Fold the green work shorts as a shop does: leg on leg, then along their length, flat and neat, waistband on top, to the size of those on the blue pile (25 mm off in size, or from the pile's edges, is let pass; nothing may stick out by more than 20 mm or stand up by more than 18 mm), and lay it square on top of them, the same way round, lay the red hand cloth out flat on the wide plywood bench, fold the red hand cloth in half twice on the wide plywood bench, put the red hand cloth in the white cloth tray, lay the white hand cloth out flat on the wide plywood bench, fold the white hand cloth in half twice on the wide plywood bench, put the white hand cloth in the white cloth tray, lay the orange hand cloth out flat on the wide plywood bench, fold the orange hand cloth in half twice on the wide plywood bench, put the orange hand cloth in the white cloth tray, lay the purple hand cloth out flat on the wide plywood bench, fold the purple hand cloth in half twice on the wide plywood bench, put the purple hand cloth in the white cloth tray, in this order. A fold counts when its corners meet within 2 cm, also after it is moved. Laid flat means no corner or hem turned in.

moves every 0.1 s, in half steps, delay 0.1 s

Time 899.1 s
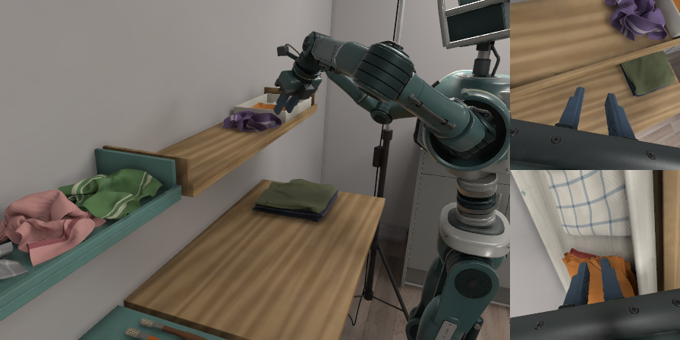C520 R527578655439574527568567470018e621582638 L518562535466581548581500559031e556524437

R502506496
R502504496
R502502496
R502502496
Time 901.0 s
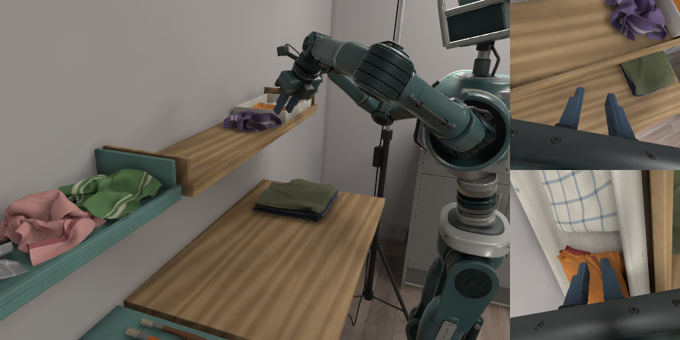C520 R528579653439574527568567469018e622583638 L518562535466581548581500559031e556524437

R501482499
R500480494501502501500
R502474487
R503470480501500504500
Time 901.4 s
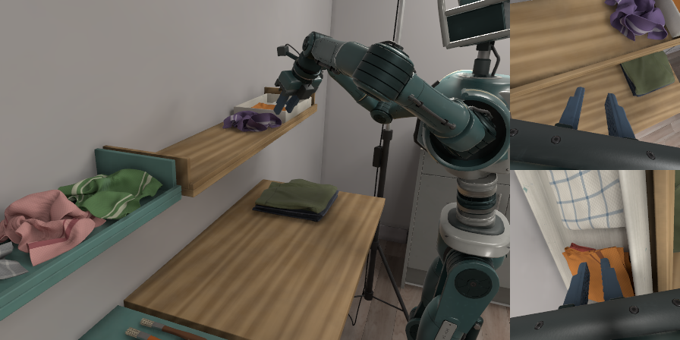C520 R528575653439574528567567469018e621581638 L518562535466581548581500559031e556524437

R504466475
R505466473501500501500
R504474477501500501500
R502482484
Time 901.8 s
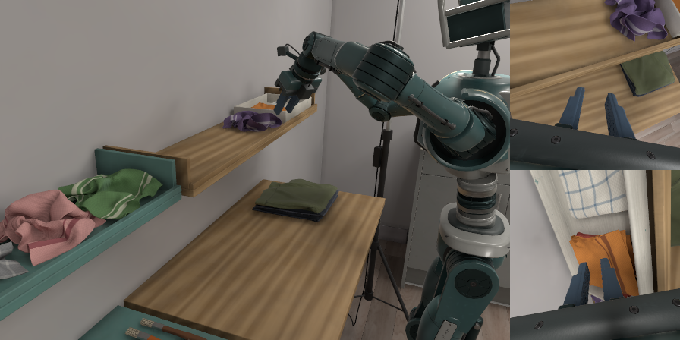C520 R529568647437572529566569470018e619579638 L518562535466581548581500559031e556524437

R500492494
hold
hold
R497504506
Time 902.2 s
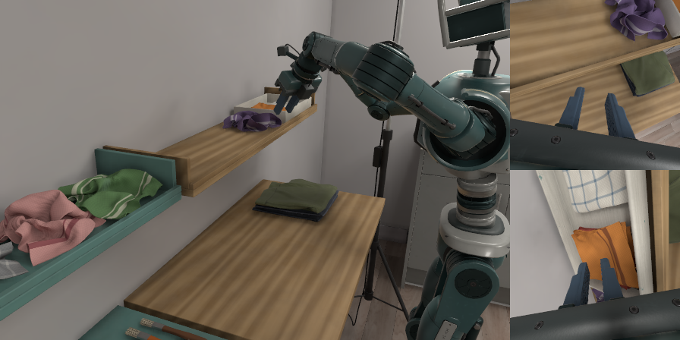C520 R529566645437572529565569470018e618578638 L518562535466581548581500559031e556524437

R493508512499500499500
R486516524497500497500
R482522531499500496500
R482524531499500496500
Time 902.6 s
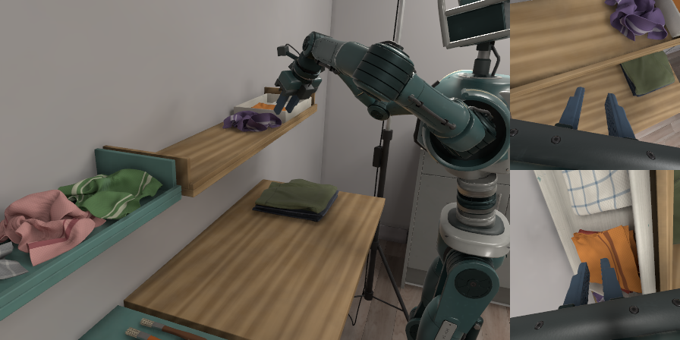C520 R528568648438573528566568469018e618577637 L518562535466581548581500559031e556524437

R485522528499500496500
R488522519499500496500
R493522512499500496500
R497522506
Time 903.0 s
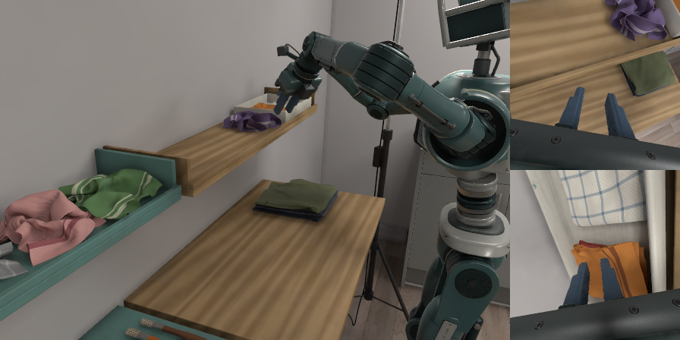C520 R524573654440576527569566469018e617577637 L518562535466581548581500559031e556524437

R499520501499500499500
R500518500
R500516500
R501514501
